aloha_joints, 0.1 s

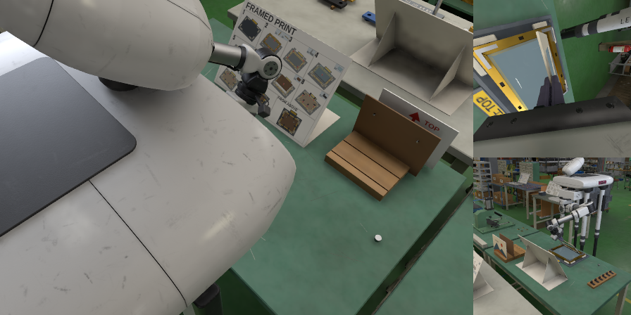R joints -82 107 106 120 64 104 62, 475 192 146, -64 6 -76, -76 6 65, 2. Torso joints 672. Base. Camera 32 -315 931, 42 43 -80, 72 -69 1
[-1.434, 1.863, 1.850, 2.098, 1.114, 1.810, 1.080, 0.02, 0.672, 0.000, 0.000, 0.000]

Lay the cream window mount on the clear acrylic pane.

[-1.470, 1.863, 1.855, 2.090, 1.099, 1.799, 1.060, 0.00, 0.672, 0.000, 0.000, 0.000]
